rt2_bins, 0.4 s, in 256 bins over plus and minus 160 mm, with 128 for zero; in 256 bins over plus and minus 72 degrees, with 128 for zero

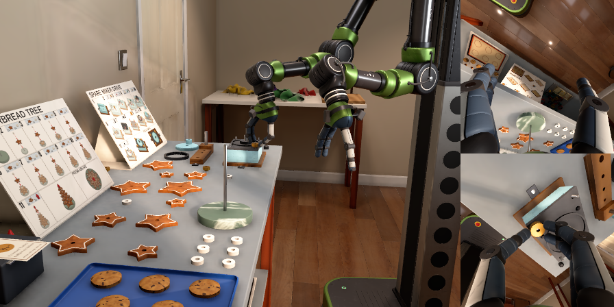R 542 63 941, 25 -19 -95, 77 -56 32, 20, tips 0 -19 145, 12 18 147, -12 18 146. L 336 447 983, 0 0 -100, -39 92 0, 126, tips 0 75 145, 12 -74 147, -12 -74 147. Base. Camera 574 1664 1302, 4 -97 -25, -100 -4 1

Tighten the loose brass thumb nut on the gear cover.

0 128 123 127 128 128 217 214 128 128 128 128 128 128 128 128 128 128 128 128 128 128 128 0 128 128 128 128 128 128 128 128 128 128 128 128
